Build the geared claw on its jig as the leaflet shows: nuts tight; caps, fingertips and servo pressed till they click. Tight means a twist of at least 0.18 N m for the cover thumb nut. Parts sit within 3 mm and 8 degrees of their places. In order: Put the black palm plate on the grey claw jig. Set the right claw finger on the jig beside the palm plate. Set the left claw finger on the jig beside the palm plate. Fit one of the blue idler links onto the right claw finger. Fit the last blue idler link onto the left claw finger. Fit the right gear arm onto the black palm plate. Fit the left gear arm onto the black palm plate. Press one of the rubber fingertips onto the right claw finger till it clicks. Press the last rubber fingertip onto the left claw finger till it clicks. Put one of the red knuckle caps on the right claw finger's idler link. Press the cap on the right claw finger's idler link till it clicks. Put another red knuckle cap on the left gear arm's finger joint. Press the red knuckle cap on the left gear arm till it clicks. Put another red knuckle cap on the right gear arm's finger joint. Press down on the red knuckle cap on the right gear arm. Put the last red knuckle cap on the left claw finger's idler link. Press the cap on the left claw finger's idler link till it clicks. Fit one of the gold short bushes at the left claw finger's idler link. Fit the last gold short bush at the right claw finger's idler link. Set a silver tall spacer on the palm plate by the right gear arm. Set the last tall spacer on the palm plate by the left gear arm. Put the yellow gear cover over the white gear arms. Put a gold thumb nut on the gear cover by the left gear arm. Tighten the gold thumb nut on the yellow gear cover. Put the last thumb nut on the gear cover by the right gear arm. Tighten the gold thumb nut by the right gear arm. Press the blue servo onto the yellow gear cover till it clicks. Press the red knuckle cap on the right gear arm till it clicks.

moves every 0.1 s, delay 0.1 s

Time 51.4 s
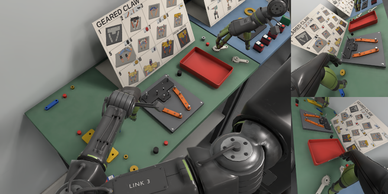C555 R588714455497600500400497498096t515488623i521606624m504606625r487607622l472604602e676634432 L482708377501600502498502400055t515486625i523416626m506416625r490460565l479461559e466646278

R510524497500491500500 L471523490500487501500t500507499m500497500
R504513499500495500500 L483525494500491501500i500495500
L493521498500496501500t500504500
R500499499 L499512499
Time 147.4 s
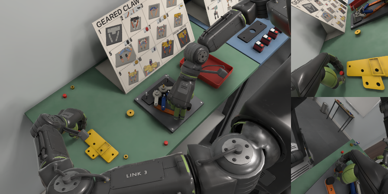C555 R529718383496600493459492409019t515530624i524564626m506564625r490542557l478541551e597651452 L438725366500600500474500403022t515472624i524435625m506434625r490460566l479461560e464644286

R525477518501503499500i500501500m500501500r500499503l501498504
R533485524501504499500r500501505l500499504
R537494527501504499500m500499500l501499504 Lt500496500i500501500m500502500r500500499
R538499528501505499500m500499500r500501503 L501499500t501490498i499504500m500504499r500500497l501499498
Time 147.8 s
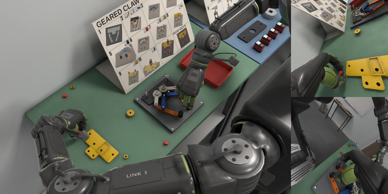C555 R538710390496600495455494411022t515529624i524566625m506566625r490541561l478539556e608645455 L438725366500600500474500403022t515472624i524435625m506435625r490460566l479461560e464644286

R538500527501505498500r500500502 Lt501485496i499507499m500507498
R538500527502504498500l500500501e547492496 Lt500504501i500499501m500498501r500500501l500500501
R538499527502504499500e548491492 Lt499509502i501496501l500500501
R537499527501505499500r500499501e548491489 Lt499511502i501495501m501496501
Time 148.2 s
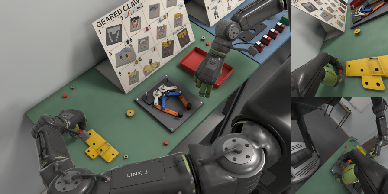C555 R554710402498600497448497414022t515529624i524566626m506565625r490541565l479539559e631642455 L438725366500600500474500403009t516463622i523439625m506438624r490460564l479461558e464644286

R535500526501505498500 Lt500504500i501495500
R528500520501503498500 Lt500501500
R520499514501502499500 Lm500499500
R510499507 Li500501500
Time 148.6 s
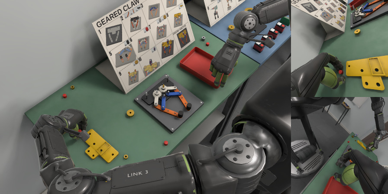C555 R569710414499600499443499418022t515529624i524566626m506565625r490540566l479539560e650639450 L438725366500600500474500403023t515472624i524433625m507435625r490460566l479461559e464644286

R503499502
hold
Li499502500
hold
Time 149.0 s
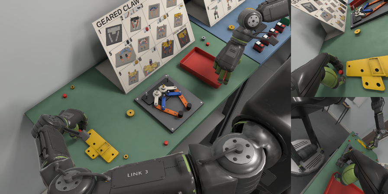C555 R571710416499600500442499419022t515529624i524566626m506565625r490540566l479539560e653639449 L438725366500600500474500403023t515472624i524434625m507434625r490460566l479461559e464644286

R501499499
L501499500
L501499501
Lm500501500
L501499501
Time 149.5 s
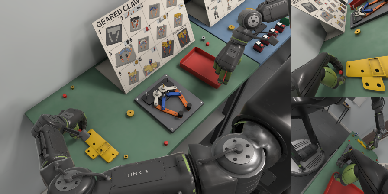C555 R571710416500600500442500419022t515529624i524566626m506565625r490540566l479539560e653639449 L438725367500600500474500403022t515472624i523436625m507434625r490460566l479461559e464644286

Li501499500
hold
hold
Lt500496500i500504500m500505500
hold
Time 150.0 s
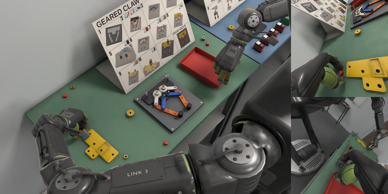C555 R571710416500600500442500419022t515529624i524566626m506565625r490540566l479539560e653639449 L438725367500600500474500403020t515471624i524436625m507436625r490460566l479461559e464644287

Lt500496500i500505500m500505500
Lt500496500i500505500m500505500
Lt500496500i500505500m500505500
Lt500496500i500505500m500505500
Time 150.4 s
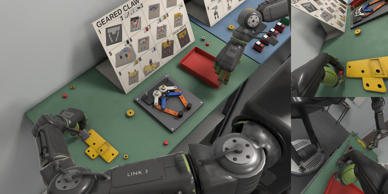C555 R571710416500600500442500419022t515529624i524566626m506565625r490540566l479539560e653639449 L438725367500600500474500403011t515467624i524441625m507442625r490460566l479461559e464644287

Lt500501500i500505500m499500500
Li500505500m500499499
Lt500496499i499501500m500503499
Lt500490498i499501499m500505499r500500499l500500499
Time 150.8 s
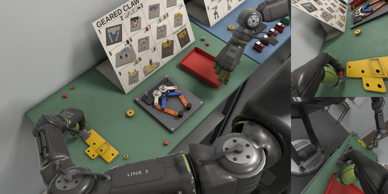C555 R572710416500600500442500419022t515529624i524566626m506565625r490540566l479539560e653639449 L438725367500600500474500403009t515468625i524446626m506442625r490460566l479461559e464644287

Lt501490498r500500497l500500497
Lt501492498i499502499
Lt500492498i499503499m500505498r500500497
Li499504498r500500497l501499498
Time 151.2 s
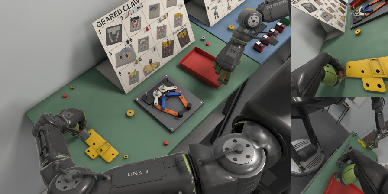C555 R572710416500600500442500419022t515529624i524566626m506565625r490540566l479539560e653639449 L438725367500600500474500403007t516466625i524445626m506443626r490460563l479461556e464644287

Lt500491497m499506497l501499498
Lr500500497l501499498
Lt500492498i500502500l500500498
Lt500494498m500504498r500499498l500500498
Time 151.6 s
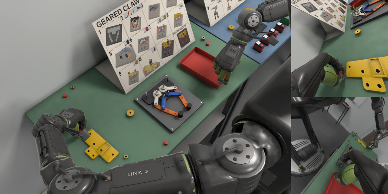C555 R571710416500600500442500419022t515529624i524566626m506565625r490540566l479539560e653639449 L438725367500600500474500403006t516466624i524445625m506444625r490460560l479459554e464644287

L501497500
L501486500t499493498i499502499
L503473500r499499499
L511463504500501500500e500481491
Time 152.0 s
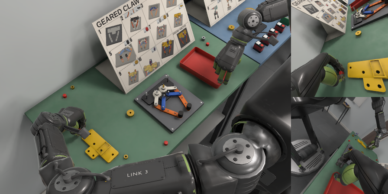C555 R571710416500600500442500419022t515529624i524566626m506565625r490540566l479539560e653639449 L438721367500600500474500403006t515466624i524445625m506443625r490459559l479460553e464643286

L521460508m500505498e500477492
L533471514500502500500e500483497
L543486518500503500500t500492498i500503499l500499500e499490502
L548496519500503500500m500506498r500499499e499492509
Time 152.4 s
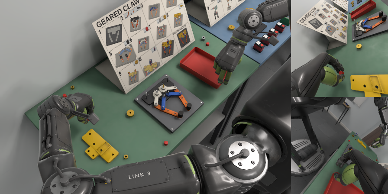C555 R572710416499600500442500419022t515529624i524566626m506565625r490540566l479539560e653639449 L452708373499600500471500404006t515466624i524445625m506443626r490458558l479459552e464634283

L549498520500502500500t500491498l500499499e498490512
L549498519500502499500i499503499m500506497e498490516
L548498519501503499500r500499499
L548499519501503500500
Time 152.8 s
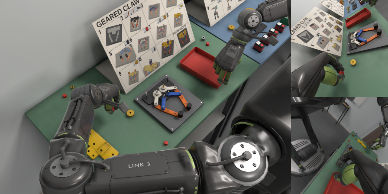C555 R572710416500600500442499419022t515529624i524566626m506565625r490540566l479539560e653640449 L473708382499600500468500405006t515466625i524446625m507443626r490457557l478458552e463630291

L548498520500502500500t501491497m499506497
L549499519500502500500
L549499519500503500500e502489537
L549499519e503493537
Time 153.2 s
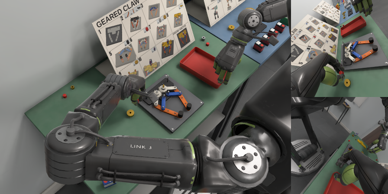C555 R572710416500600500442499419022t515529624i524566626m506565625r490540566l479539560e653639449 L494707391499600500464500407006t515465624i524446625m506443625r490457557l478458551e463625305

L548499519501502500500e505501537
L548500518501503500500e507508537
L548499519e509511538
L546502518500502499500
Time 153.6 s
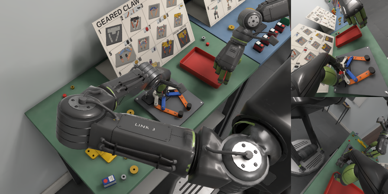C555 R572710416500600500442499419022t515529624i524566626m506565625r490540566l479539560e653639449 L516708400498600500461500408006t515465624i524446625m506444625r490457557l478458551e466627322

L542506516500502500500
L530512511501502500500
L517516506
L506510501
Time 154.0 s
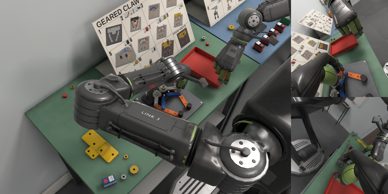C555 R572710416499600500442499419022t515529624i524566626m506565625r490540566l479539560e653639449 L529712406499600501458500409006t515465624i524446625m506444625r490457557l478458551e469633333

L501503499
hold
hold
Lt499492497r500500499l500500499
hold
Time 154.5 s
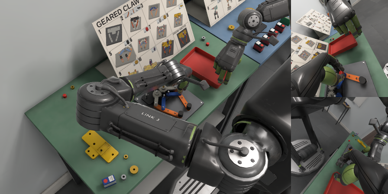C555 R572710416499600500442499419022t515529624i524566626m506565625r490540566l479539560e653639449 L530714406499600501458500409006t515465624i524446625m506444625r490457557l478458551e470636334

L499499498
L498499498
L499499498
hold
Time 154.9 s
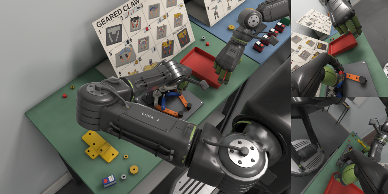C555 R572710416499600500442499419022t515529624i524566626m506565625r490540566l479539560e653639449 L529714406499600501458501409006t515466624i524446625m506444625r490457556l478458551e470636334

hold
L500501499
L500503499
L500503499
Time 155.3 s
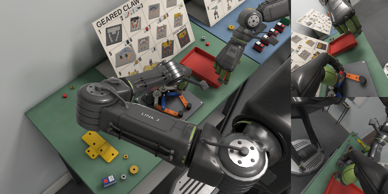C555 R572710416499600500442499419022t515529624i524566626m506565625r490540566l479539560e653639449 L529715406499600501458500409006t515466624i524446625m506444625r490457556l478458551e470637334

L500502499
L500502499
L500502499
L500502499
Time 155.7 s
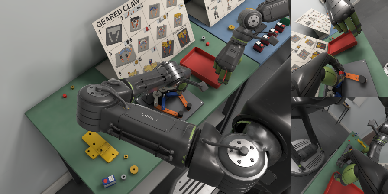C555 R572710416499600500442499419022t515529624i524566626m506565625r490540566l479539560e653639449 L529716406499600501458500409006t515466624i524446625m506444625r490457556l478458551e470638334

L500502498
L500502498
L500501499
L500500499
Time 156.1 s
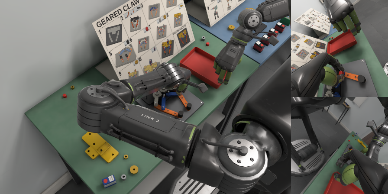C555 R572710416499600500442499419022t515529624i524566626m506565625r490540566l479539560e653639449 L529717406499600501458500409006t515466624i524446625m506444625r490457556l478458551e470639334

hold
Lt500492498m500507497
L500499499
Lt500494499i499502500m500505498
Lt500498500i500501500m500502500
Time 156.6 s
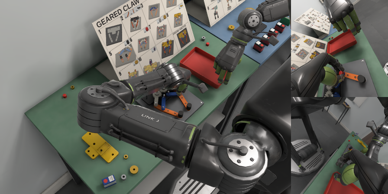C555 R572710416499600500442499419022t515529624i524566626m506565625r490540566l479539560e653639449 L529717406499600501458500409006t515466624i524446625m506444625r490457556l478458551e470639334

Lt500501500i500499500m500499500
Lt500502500i500496500m500497500
Lt500504499i500494499m499495499
Lt500505500i500491500m500492500r500502504l501501504
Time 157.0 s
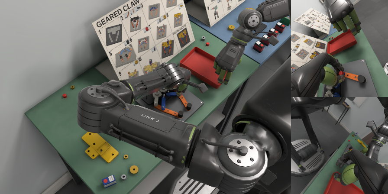C555 R572710416499600500442499419022t515529624i524566626m506565625r490540566l479539560e653639449 L529717406499600501458500409011t515468625i524443625m506441626r490457556l478458551e470639334

Lt500502500m500495500r500501503l500501503
Lr500502507l501502505
L500498499i500499500r500500504l500501502
L500492499r500500504l500500502
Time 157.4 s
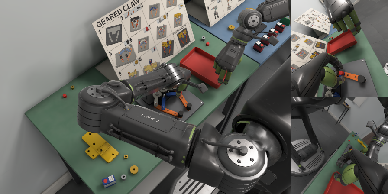C555 R572710416499600500442499419022t515529624i524566626m506565625r490540566l479539560e653639449 L529717406499600501458500409021t515471624i524436625m506436625r490459561l478460555e470639334

L499487498r500500502l500500502
L496490495r500500502
L492496493e497492494
L491499492r500501501l500500502
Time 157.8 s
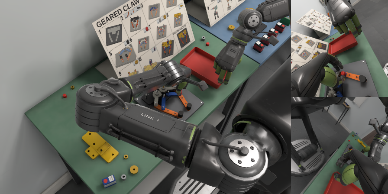C555 R572710416499600500442499419022t515529624i524566626m506565625r490540566l479539560e653639449 L528714405499600501458501409020t515471624i524436625m506436625r490459564l478460557e469636332

L492499493r500501501
L496501496r500501501l501500501
L499503498l501500501
L500504499
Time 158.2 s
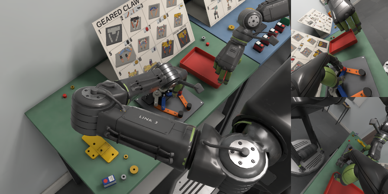C555 R572710416499600500442499419022t515529624i524566626m506565625r490540566l479539560e653639449 L525714403499600501458501409020t515471624i524436625m506436625r490460566l478460559e468635330

L500503499
L500505498
L499506498
L499506497i500498501
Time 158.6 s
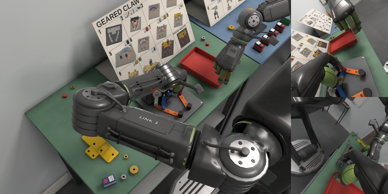C555 R572710416499600500442499419022t515529624i524566626m506565625r490540566l479539560e653639449 L526715404499600502458501409020t515471624i523437625m506436625r490460566l479460560e468636330

hold
Li501497502
Li501496502
R499499501500501500500 L499503497t500501500i501495502m500499500
R498500511500505500500 L497493497i501494501
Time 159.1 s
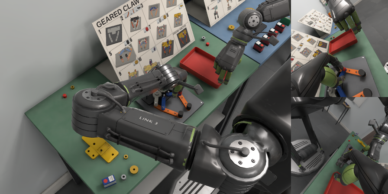C555 R572710416499600500442499419022t515529624i524566626m506565625r490540566l479539560e653639449 L526715404500600502458502409019t515471624i523438625m506436625r490460566l479460560e468636330

R497501523500509500500 L493482498499499501500i501494501
R497501535500514500500 L481479500499491501500i500499500
R496501543501518500500 L467484500499483500500i499502499
R495502546501519499500 L456491500500478500500
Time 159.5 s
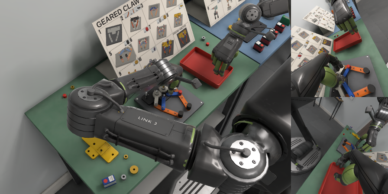C555 R570711429499600499429499430022t515529624i524566626m506565625r490540566l479539560e655639448 L519709404499600500467500406023t515472624i524433626m506435625r490460566l479460560e467632327

R495502547500519499500 L451497500500476500500e493501478
R495502548500519500500 L450500500500475500500e495501482
R495502548501519500500 L449500501500475501500
R496503547501519500500 L450500501500475501500
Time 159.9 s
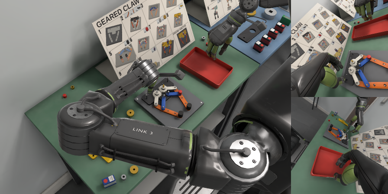C555 R567712453500600499410500456022t515529624i524566626m506565625r490540566l479539560e655639448 L495708404499600500508500400022t515472624i523435625m506435625r490460566l479460560e464632316

R495502548501519500500 L451498501500475500500
R495505546501519500500 L451499500500475500500
R496509541501518500500 L450499501500475501500
R497514528501513500500 L449499501500475501500e500501502
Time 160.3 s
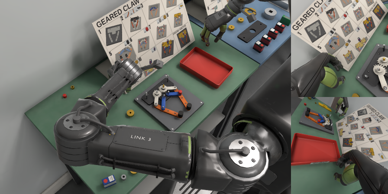C555 R565715473500600499401500484022t515529624i524566626m506565625r490540566l479539560e651640449 L472707404500600499545500411022t515472624i523435625m506435625r490460566l479460560e463635312

R498516515501508500500e491503504 L450499501500476501500e501500505
R500510505 L450499500500475501500e501500509
R500501501501501500500 L450498500500475501500
L450499501500475501500
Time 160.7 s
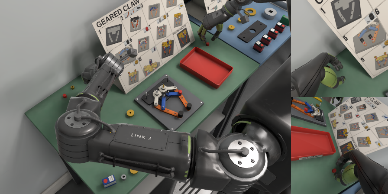C555 R565720478500600499400499491022t515529624i524566626m506565625r490540566l479539560e649641450 L453707405500600499572499431022t515472624i523435625m506435625r490460566l479460560e463634314

L450499501501475501500
R500499498 L451500501501475501500
L451502501500476501500
L457512500500476501500
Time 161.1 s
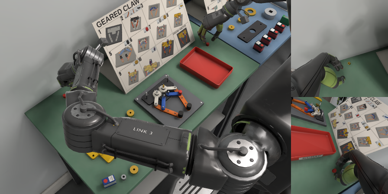C555 R565720478500600500400500491022t515529624i524566626m506565625r490540566l479539560e649641450 L431708405500600500593500463022t515472624i523435625m506435625r490460566l479460560e465637321

L466523500500477501500
L480526500500485501500e515519529
L492523500500493501500
L499513499
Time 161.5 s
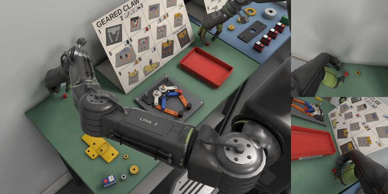C555 R565720478500600500400500491022t515529624i524566626m506565625r490540566l479539560e649641450 L418718406501600499600499491022t515472624i523435625m506435625r490460566l479460560e471646335

hold
L500499498
hold
hold
hold
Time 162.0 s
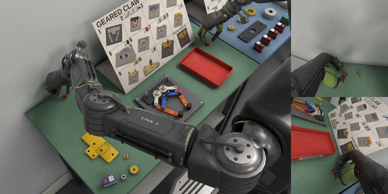C555 R565720478500600500400500491022t515529624i524566626m506565625r490540566l479539560e649641450 L418720405500600499600500491022t515472624i523435625m506435625r490460566l479460560e472647335

R499498498 L501499499
hold
L501499499
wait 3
R500501498
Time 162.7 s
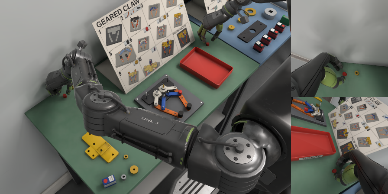C555 R565720477500600500400500491022t515529624i524566626m506565625r490540566l479539560e649641450 L418720406500600499600500491022t515472624i523435625m506435625r490460566l479460560e472647336

R500504498
R500508498
R500510499
R500508499501500500500
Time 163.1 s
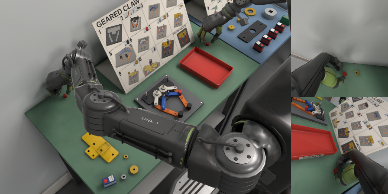C555 R564723477500600500400500491022t515529624i524566626m506565625r490540566l479539560e648642451 L418720406500600499600500491022t515472624i523435625m506435625r490460566l479460560e472647336

R500506498
hold
R501500499
hold
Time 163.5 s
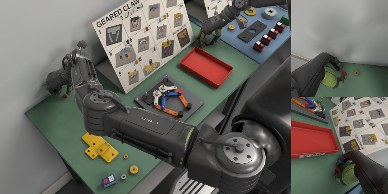C555 R565726477500600500400500491022t515529624i524566626m506565625r490540566l479539560e648643451 L418720406500600499600500491022t515472624i523435625m506435625r490460566l479460560e472647336

hold
R500500499i500499500
R500501499
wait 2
R500501500
Rt501500500
R500501500
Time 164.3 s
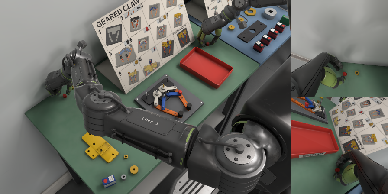C555 R564726477500600500400500491022t515528624i524565625m506565625r490540566l479539560e647643451 L418720406500600500600500491022t515472624i523435625m506435625r490460566l479460560e472647336

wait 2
Rt500504500i500495500m500495500
hold
Rt499504500i500494500m500495500
Rt499504500i499493499m500495500
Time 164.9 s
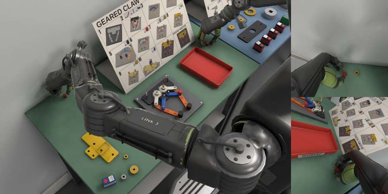C555 R564725478499600500400499491015t516531624i524562626m506561625r490540566l479539560e647643451 L418720406500600499600500491022t515472624i523435625m506435625r490460566l479460560e472647336

Rt500504500i499493499m500495500
Rt500504500i500493499m500495500
Rt500499500i500499500m500499500
Rt500504499i499498499m500498499r500500499l500500499
